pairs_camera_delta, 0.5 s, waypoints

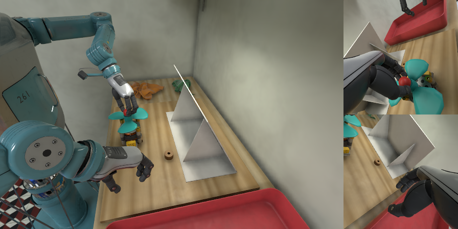R -100 157 392, 0 80 59, 82 -33 46, 43, tips 15 17 125, 24 76 126, 7 76 125. L -174 -14 639, 0 80 60, -82 -34 45, 20, tips 15 -28 124, 24 -63 126, 6 -64 125. Base. Camera 547, 1 -80 -60

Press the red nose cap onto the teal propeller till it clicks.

R: position x=+0 y=+0 z=+0 grip=-1 thumb thumb_x=+0 thumb_y=+1 thumb_z=+0 index index_x=+0 index_y=+1 index_z=+0 middle middle_x=+0 middle_y=+0 middle_z=+0 | L: position x=+0 y=+12 z=+9 rotation rx=+0.0 ry=+0.0 rz=-0.1 grip=-15 thumb thumb_x=+2 thumb_y=-21 thumb_z=-6 index index_x=-2 index_y=+11 index_z=-4 middle middle_x=+0 middle_y=+9 middle_z=-3
